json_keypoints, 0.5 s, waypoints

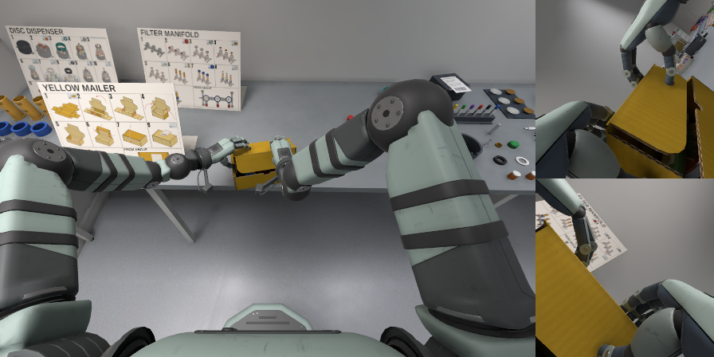R 592 -21 932, 58 10 -81, 79 14 59, 34, tips 11 15 104, 17 61 105, 3 62 105, -11 61 102. L 598 89 911, 38 -47 -80, -50 63 -60, 65, tips 12 0 104, 18 -78 105, 3 -77 105, -11 -73 102. Base. Head 0 55. Camera 125 1 1466, 57 0 -82, 0 -100 0
{"right": {"points": [521.9, -33.2, 1029.1, 570.3, -24.7, 916.3, 613.3, -17.1, 948.3], "thumb": [10.7, 14.7, 104.2], "index": [17.4, 61.2, 105.2], "middle": [3.2, 61.7, 105.0], "ring": [-10.7, 60.5, 101.8]}, "left": {"points": [552.9, 145.0, 1006.6, 577.1, 115.4, 885.2, 619.3, 62.4, 936.1], "thumb": [12.0, -0.4, 104.2], "index": [17.7, -78.2, 105.2], "middle": [3.4, -77.1, 105.3], "ring": [-10.6, -72.9, 102.2]}, "base": [0.0, 0.0, 0.000], "head": [0.000, 0.960]}

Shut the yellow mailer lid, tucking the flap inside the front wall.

{"right": {"points": [526.0, -33.0, 1028.2, 575.1, -24.0, 916.0, 616.7, -16.7, 947.0], "thumb": [12.6, 16.2, 104.5], "index": [17.4, 62.0, 105.3], "middle": [3.3, 60.3, 104.7], "ring": [-10.5, 60.1, 102.2]}, "left": {"points": [554.2, 144.8, 1002.4, 577.2, 116.5, 879.6, 622.0, 60.4, 933.8], "thumb": [13.0, 1.9, 104.3], "index": [17.7, -80.1, 105.2], "middle": [3.4, -80.0, 105.3], "ring": [-10.6, -79.8, 102.2]}, "base": [0.1, 0.0, 0.000], "head": [0.000, 0.958]}
